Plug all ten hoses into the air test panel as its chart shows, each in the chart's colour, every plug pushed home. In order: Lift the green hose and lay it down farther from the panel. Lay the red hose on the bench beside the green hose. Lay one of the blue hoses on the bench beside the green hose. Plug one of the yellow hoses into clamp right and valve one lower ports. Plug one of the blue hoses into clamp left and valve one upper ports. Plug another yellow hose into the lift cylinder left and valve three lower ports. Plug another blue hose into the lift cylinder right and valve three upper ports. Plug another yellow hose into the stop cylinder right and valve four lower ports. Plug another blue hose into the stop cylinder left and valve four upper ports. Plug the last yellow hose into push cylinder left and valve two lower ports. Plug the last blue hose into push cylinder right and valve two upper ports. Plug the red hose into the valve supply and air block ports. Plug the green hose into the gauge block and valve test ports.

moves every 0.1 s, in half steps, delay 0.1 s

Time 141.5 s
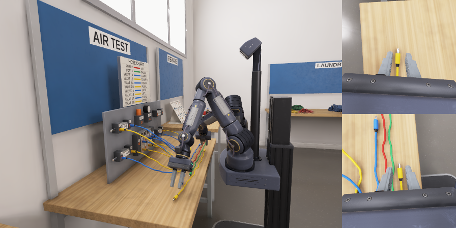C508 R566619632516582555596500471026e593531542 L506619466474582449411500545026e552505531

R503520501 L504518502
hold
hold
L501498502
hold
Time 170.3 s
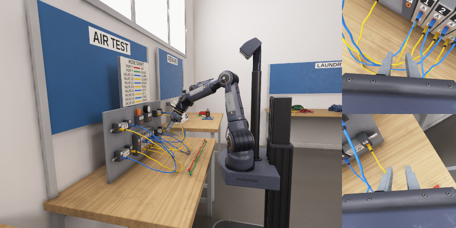C508 R531560690463585538570499572026e612493620 L496575575446584489480500598026e586496537

R565554523503536501500e481500470 L543534456498462501500
R560556523503536501500 L540540458498462501500
R558558524501538502500 L538544459498462501500
R557558525501538502500 L538544459500462500500
R557560525503536501500 L538544459500462500500
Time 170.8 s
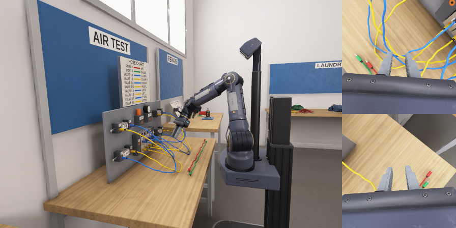C508 R548576696477584549590499544026e607493613 L507584563453583470447501585026e594498544

R556558524503536501500 L538544459500462500500
R557558523503536501500 L538546459498462501500
R557558523503536501500 L538544459498462501500
R556558521503536501500 L537542462500464500500
R556558521501536502500 L539544461500464500500
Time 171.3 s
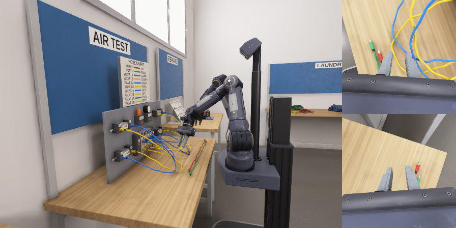C508 R563593703495583556599499510026e590498611 L517597552466582455420500560026e596503554

R557560523501536502500 L539546461498462501500
R553564520503534501500 L535550466499466503500
R543576515503528501500 L531566471500472500500
R530582509501520502500 L522576479502480499500
R517576504 L511574488500490500500
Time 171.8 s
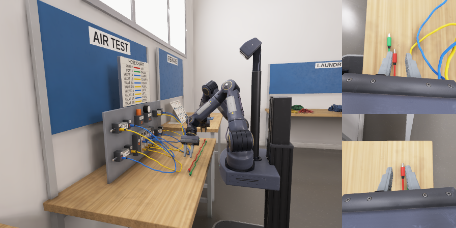C508 R577611709513582556598500478026e572509619 L527611543481582446405500532026e594510564

R506554498 L504556495
R501524497 L502526499
R500504496 L502506499
hold
hold
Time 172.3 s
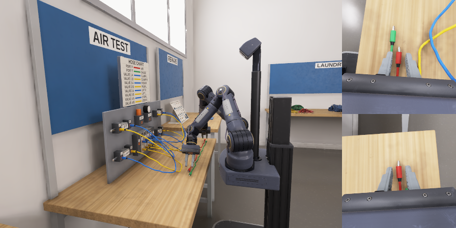C508 R579624710514582555597500475026e566516626 L528624542484582444404500527026e589517571

R500504500 L499506498502498499494
R500510500 L496512498
R499512498 L496514498
R501512497502500499500 L499512498
L499508498
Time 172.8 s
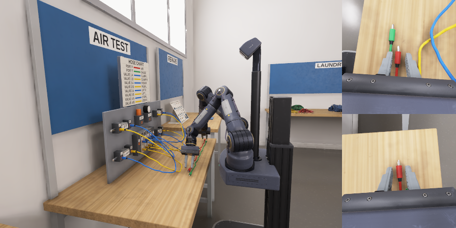C508 R579626710514582555597500475026e565518627 L527626541485582445404500527021e587518572

R501502497 L497504499
L496500500
L496500500
R502502499 L496504498
R502506499 L499508498
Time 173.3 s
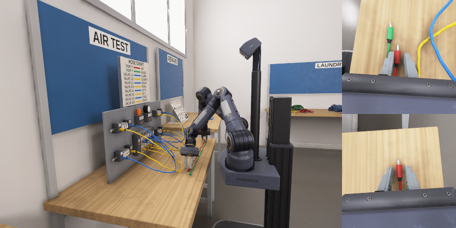C508 R578627710515582556597500475026e564519627 L526627542485582445404500527020e586520573

R502506499 L502508499
R501504497
L502502496
hold
R502498499
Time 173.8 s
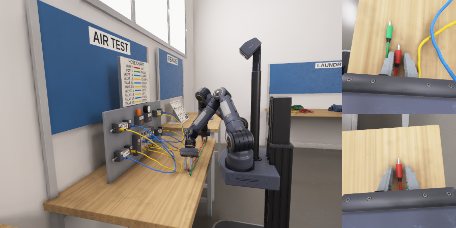C508 R578629710515582556597500475026e563520628 L526629542485582445404500527020e585520574

hold
R502498499500500500474 L501498497500500500480
R501498497
hold
L502500499
hold
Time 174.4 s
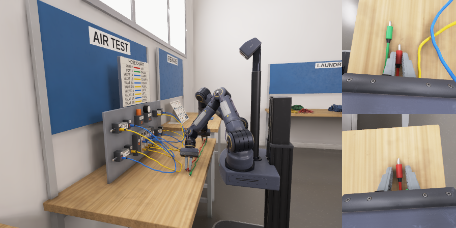C508 R578629710515582556597500475022e563520628 L526629542485582445404500527012e585520574

hold
R502492499 L502494499
R501466497 L500468500
R497436492 L500440500
R494414483499496503500 L499426498503504501500
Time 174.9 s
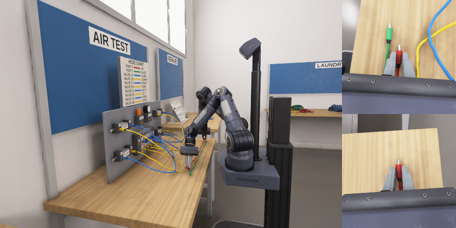C508 R578624710515582556597500475012e565518626 L526624542485582445404500527012e586519572

R487404475498492504500 L494422499501508502500
R483398470498490504500 L492424498501510502500
R478398466498490504500 L488426500501512502500
R478402466498490504500 L487428499501514502500
R476398466498488504500 L487426499501514502500
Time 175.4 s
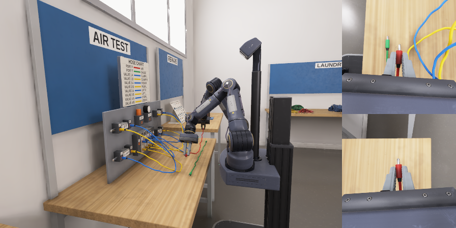C508 R574598703507583555598503483012e580503611 L524604543479583448406499535012e595507560

R477398465496488505500 L489428498501512502500
R476398463496488505500 L487428499503512501500
R473404458496486505500 L486432500503516501500
R466406451497482507500 L484434501502520503500
R460414442497478509500 L481440500502522503500
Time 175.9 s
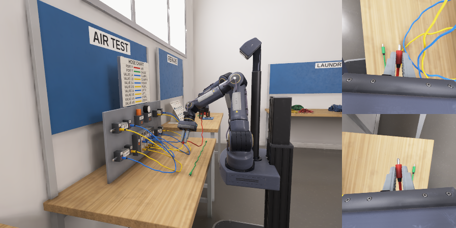C508 R565569691494585552600509497012e603495594 L519583543470584454413496550012e601498542

R454424432495476510500 L477446501504524502500
R448440422493474512500 L474456500504528502500
R444452412491470513500 L471464502505532504500
R442466409493468514500e558496491 L471474502508534505500
R438478404491466515500 L471482502508536505500
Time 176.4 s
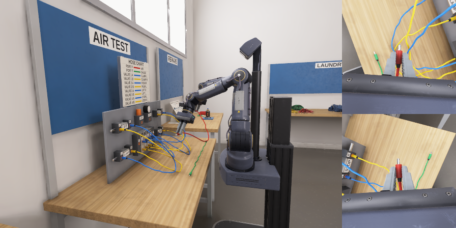C508 R552555672474586543596519519012e616494587 L512572544459584466428492569012e601494531

R437486402491466515500 L469486503505536504500
R439488406491468513500 L470490505505534504500
R439490401490466514500 L470490505507536503500
R440490403491466515500 L471490502507536503500
R439490401491466515500 L472490504506536506500
